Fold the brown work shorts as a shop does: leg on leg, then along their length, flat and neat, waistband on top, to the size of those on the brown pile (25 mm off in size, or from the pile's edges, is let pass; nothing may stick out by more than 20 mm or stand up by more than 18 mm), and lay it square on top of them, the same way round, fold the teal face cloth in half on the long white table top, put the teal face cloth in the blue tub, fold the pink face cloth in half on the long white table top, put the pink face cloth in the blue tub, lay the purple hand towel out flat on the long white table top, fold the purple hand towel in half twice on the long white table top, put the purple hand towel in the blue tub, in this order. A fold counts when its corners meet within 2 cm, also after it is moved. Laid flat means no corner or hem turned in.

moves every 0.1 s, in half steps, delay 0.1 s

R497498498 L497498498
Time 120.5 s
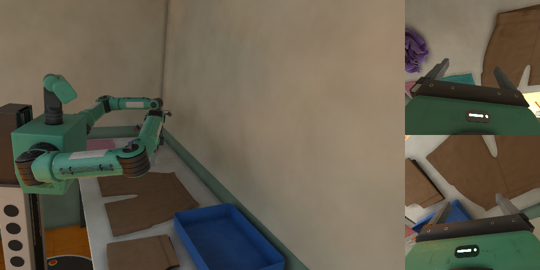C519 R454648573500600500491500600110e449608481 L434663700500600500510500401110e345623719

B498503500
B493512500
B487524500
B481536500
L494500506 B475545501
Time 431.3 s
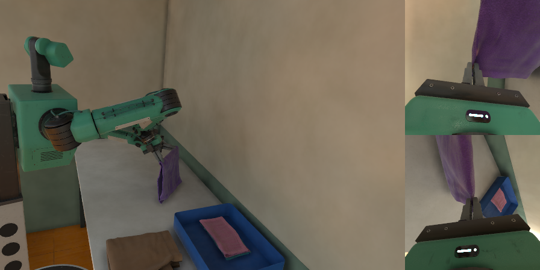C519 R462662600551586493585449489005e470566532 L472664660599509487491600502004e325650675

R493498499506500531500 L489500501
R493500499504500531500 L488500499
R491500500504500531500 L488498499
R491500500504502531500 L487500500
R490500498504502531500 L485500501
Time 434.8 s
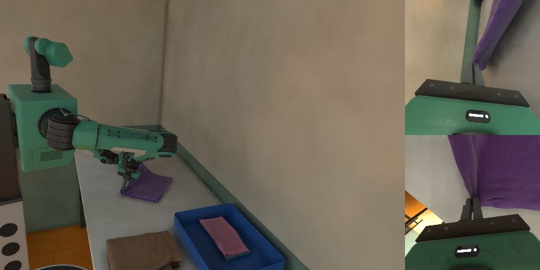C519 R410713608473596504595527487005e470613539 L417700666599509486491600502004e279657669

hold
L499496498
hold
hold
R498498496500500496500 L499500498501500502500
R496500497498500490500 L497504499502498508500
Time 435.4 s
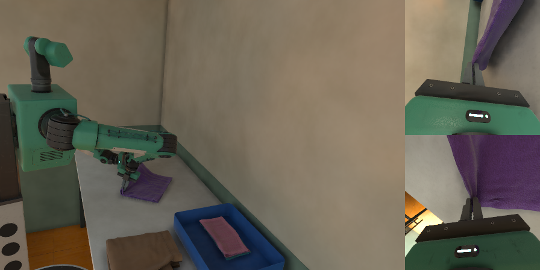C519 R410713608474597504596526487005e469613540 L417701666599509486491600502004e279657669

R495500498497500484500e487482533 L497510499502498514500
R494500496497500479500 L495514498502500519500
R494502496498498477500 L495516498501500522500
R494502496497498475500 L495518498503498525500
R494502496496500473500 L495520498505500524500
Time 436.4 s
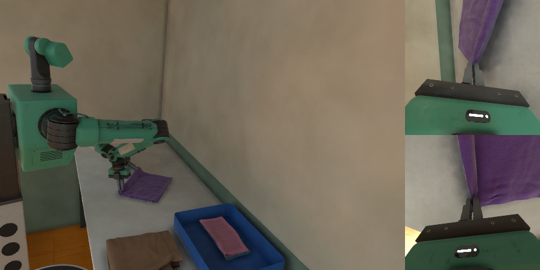C519 R407715608518598497598482487005e455605563 L415711667587547489453588506004e285642681

R495500498496500473500 L494516501503500521500
R495500498498500477500e469516528 L493512499503500521500
R496500497499500483500e480526514 L496508497503500516500
R498500496498500487500e489526505 L498506496501500511500
R498500496 L498502496501500506500
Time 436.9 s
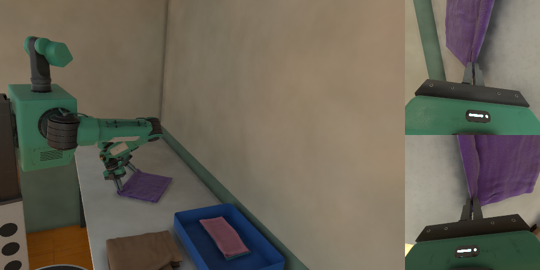C519 R406715608536593495592464488005e448609569 L413714667579560490440580507004e292634686

R499500498501500497500
L499498498
R498498496
hold
hold
R499498498499500498500
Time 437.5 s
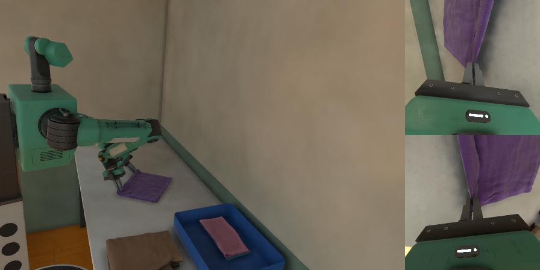C519 R405715608537593495592463488005e448609570 L413714668579561490439579508004e292634686

hold
hold
R500498496500500500510 L498498496501500502510
R500498496500500500509
L500496496500502500500
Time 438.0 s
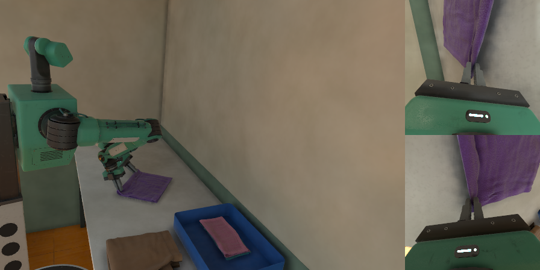C519 R405715608537593495592462488014e447609570 L413714667578562490439579508014e292633686

L500496496500502500500
R499498498500498500514 L501496497500500500510
R501496497
L498494496
R499496498
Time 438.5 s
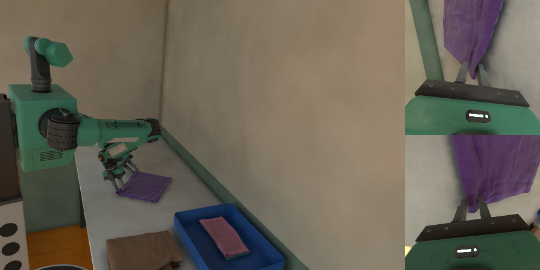C519 R406715608537593495592462489028e447609570 L413714667578562489439579508024e293633686

R497494499 L496494497
R493488499 L485494501
R488480499500500500512 L472494502501500502516
R488468499 L465490501502502504500
R491458500502500504500 L469480499502502508500
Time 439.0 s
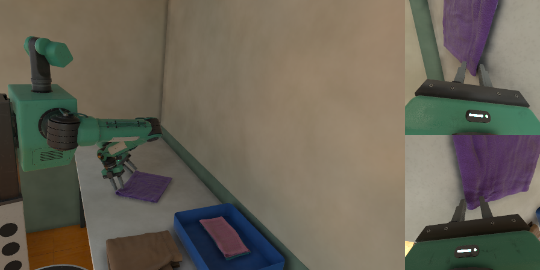C519 R403711608537593495592462489040e447607570 L408713668577563490438578509040e289629687

R503446496502502510500 L480458494504500518500
R516442492502500513515 L491440491504498527515
R524454491500494513500 L498446487503494530500
R523472493500486513500 L499464485499488527500
R525486497500480509500 L501478484498482523500
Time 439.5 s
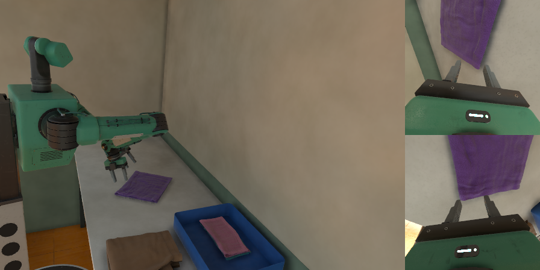C519 R407699607527596497596473493055e456598562 L406701666563578494422563506055e293614692

R528490498499476507500 L502482486497476521500
R530492499497472508500 L503486483496472520500
R532494498497472508500 L506488480497472517500
R535496499499472507500 L507490477497474517500
R534496502499472507500 L507490477496474520500
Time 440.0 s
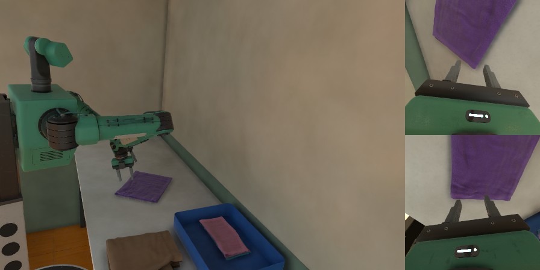C519 R416697607520598501596480518055e463594554 L407698662548588505414548483055e302615692

R534496502499472507500e517486474 L507492477496474520500
R537496503499474507500 L506494475496472520500
R536496505499474507500 L506494475497472517500
R536496505499472507500 L506494475497474517500
R535496508499472507500 L506496475496474520500
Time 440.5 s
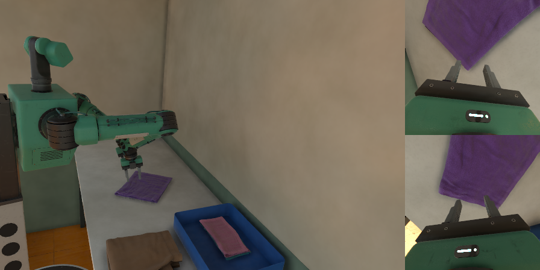C519 R426697609513599504589487543055e467591547 L409696656530595511415532459055e315617692

R534496511499472507505 L504498476496472520505
R532498511499472507500 L504498476496472515500
R533498513498472505500 L505498478494472512500
R531500514497470504500 L505498478494470510500
R532500516498468501500 L507498477494468505500
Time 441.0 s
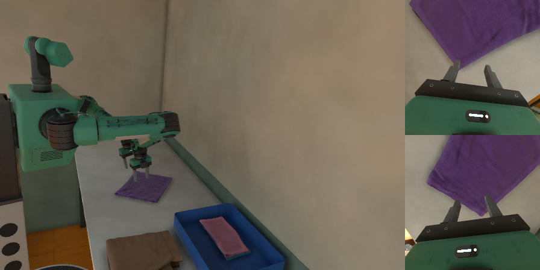C519 R435696613506600504575493566060e470591542 L410696650514598511426518436060e326619689

R533500518498468501500 L507500477494468505500
R534500520496468502500 L505500478494468505500
R534500521496468502500e496504506 L505500478493468503500
R534500521498468501500 L505500478493470503500
R533502524498468501500 L505500478494470505500
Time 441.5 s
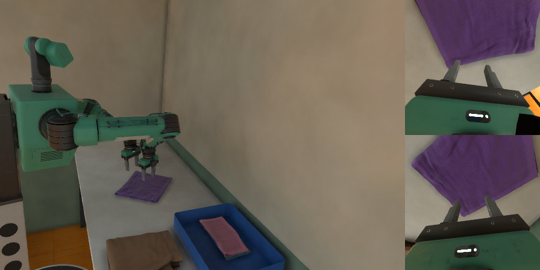C519 R444697619504600503552496585060e469593543 L412697645507599508448511415060e331623687

R534502526496468502500 L507500477494468505500
R534504526496468502500 L506502475493468503500
R532504527499468503500 L504504476494468505500
R531502528498470501500 L503504479494470505500e517508490
R530502526498472501500 L504504480495474503500
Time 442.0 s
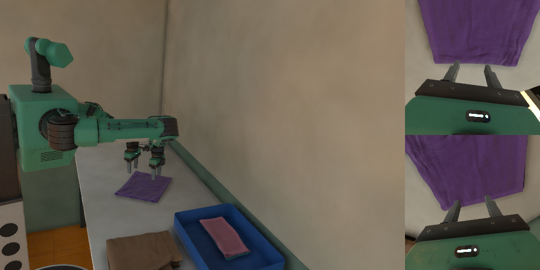C519 R454698627501600500525499597060e468598546 L414698639501600503475503403060e335627684

R521502521498478501500 L504502485496480502500
R513502514500486500500 L501502488496486502500
R507500506500494500500 L501500493498492501500
R502498499500498500500
hold
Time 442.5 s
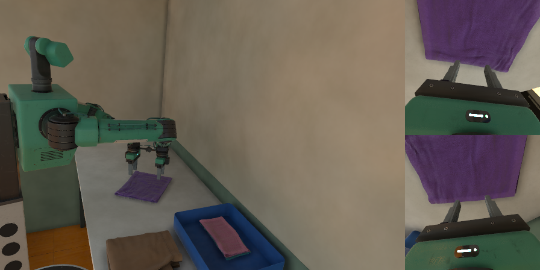C519 R458699630500600499513501599060e466600549 L415699637500600500487500401060e337628683

hold
R500498500502524499500
R500498500502550499500
R499498498500576500500
R498498496500596500500
R498498496500606500500e494492512
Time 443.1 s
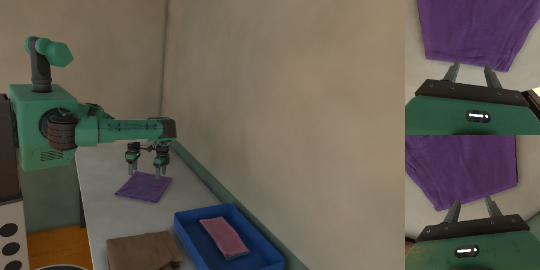C519 R458699630500600500554500584060e466600549 L415699637500600500487500401060e337628683

R498498496500610500500
R499498498499610498500
R499498498499610498500
R499496498502610499500
R499498498502610499500
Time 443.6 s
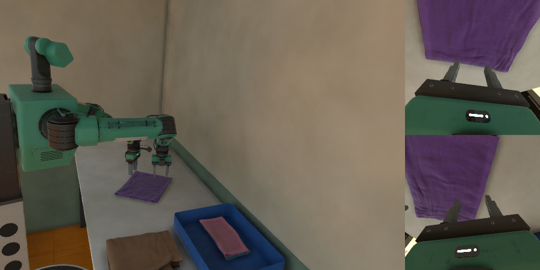C519 R458699630500600499600500498060e465597550 L415699637500600500487500401060e337628683

R498498496500610500500e492494511 Le500502500
R499498498500610500500
R499498498500610500500
R499498498500610500500
R499498498499602498500
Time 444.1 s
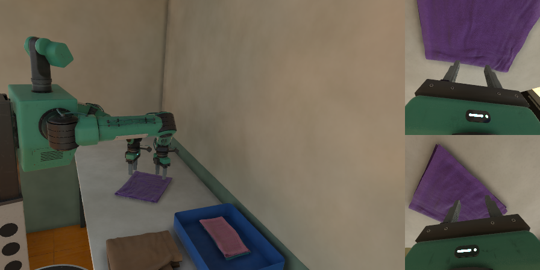C519 R458699630500600500549500413060e464594552 L415699637500600500487500401060e337629683

R498498496499590498500e499508503
R498498496500570500500
R501498497500550500500
R499498498500528500500
hold
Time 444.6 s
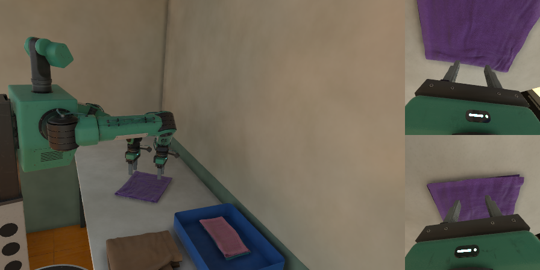C519 R458699630500600499484500401060e464594552 L415699637500600500487500401060e337629683

hold
hold
R502502499 L497504504
R504508500 L495510509500502500500
R505518502 L493518514
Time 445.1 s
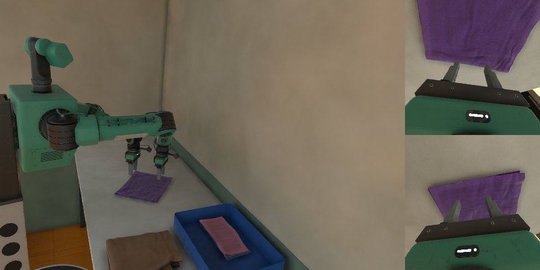C519 R458700631500600499482499402060e464595553 L414700638500600500486500401060e336629683

R505524502 L493522519500504500500
R507528501 L493528519500504500500
R507530501502500499500 L494530516500504500500
R504534500 L495534509500504500500
R499532498 L499534503
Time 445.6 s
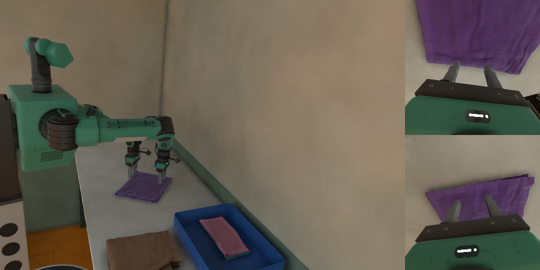C519 R460708632500600500482500402060e463601554 L413708643499600500483500402060e333632683

R499532498 L499534498e506510493
R499530498 L499530498
R499526498 L499524498
R499516498 L498516496
R498506496 L498506496
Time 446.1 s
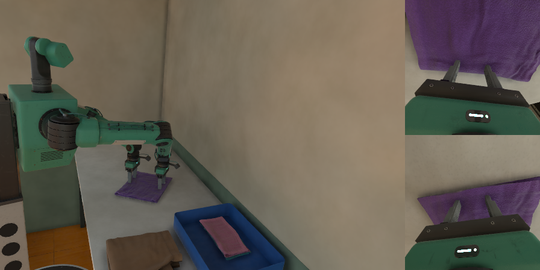C519 R460716632500600500482500402060e461607556 L413716643499600500482500402060e334635681

R498500496 L499500498
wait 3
R499498498
R499502498 L499502494
R499508498 L498506492
R498510496 L499508494
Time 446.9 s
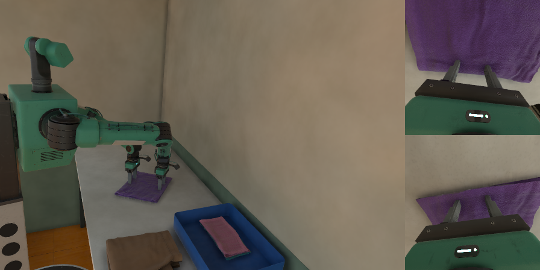C519 R460717632500600500482500402060e460608556 L413717642499600500482500402060e334635681

R498510496 L498508496
L498508496
L499506498
hold
hold
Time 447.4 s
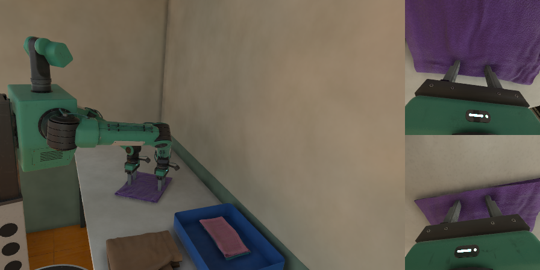C519 R460718632501600500482500402060e460609556 L413718642500600500482500402060e334636680

hold
R499506498501500502490 L498506496500500500490
R499506498501500502490 L498506496500500500490
R498504496
L497504499
R498506496500498500492 L497504499500500500492
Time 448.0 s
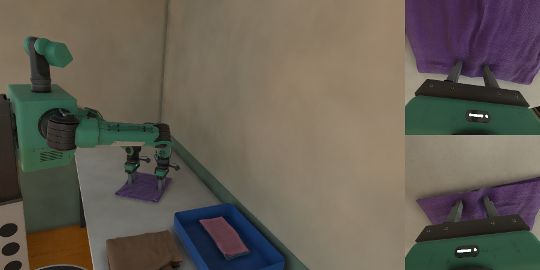C519 R460718632500600500482500402051e460609556 L413718642500600500482500402050e334636680

hold
R498504496500500500490 L498506496500500500490
R498504496500500500490 L498506496498500501490
hold
R499506498 L497504499
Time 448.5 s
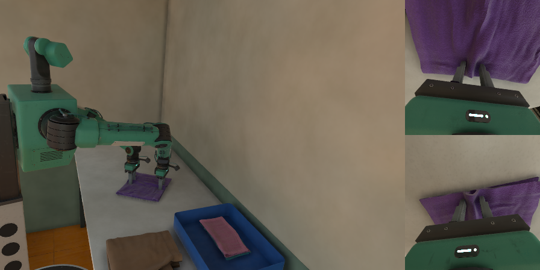C519 R460718632500600500483500402034e460609556 L413718642500600500482500402033e334636680

R499506498500500500493 L497504499500500500493
hold
R498504496500500500490 L498506496500500500490
R498504496500500500490 L498506496500500500490
R498506496500500500492 L497504499500500500492
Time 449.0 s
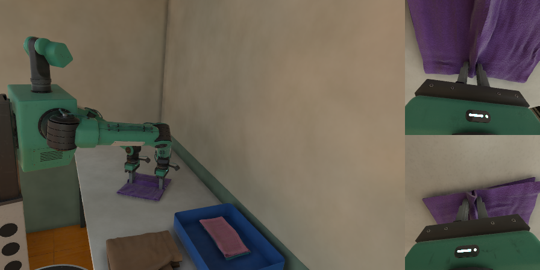C519 R460718632500600500483500402020e460609556 L413718642500600500482500402019e334636680

hold
L499506498
hold
R500506496498500501493 L497506499500500500493
R500506496498500501493 L499504498500500500493
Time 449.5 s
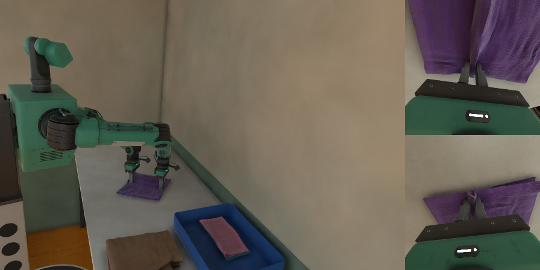C519 R460718632501600501483501402015e460609556 L413718642500600500482500402015e334636681

R499506494500500500494 L499506498501500502494
R499506494500500500494 L497506499501500502494
R499506494500500500494 L497504499500500500494
hold
hold
